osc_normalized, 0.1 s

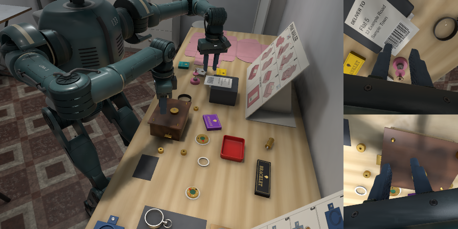R 351 40 118, 0 -1 -100, -74 67 0, 31. L 338 356 136, 0 0 -100, -62 -78 0, 29. Base. Camera 804 -472 646, -48 60 -63, 77 64 2

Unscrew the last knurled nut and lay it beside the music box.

[-0.058, 0.078, 0.002, -0.001, 0.000, -0.302, 0.44, 0.000, 0.000, 0.000, 0.000, 0.000, 0.000, 0.48, 0.000, 0.000, 0.000]
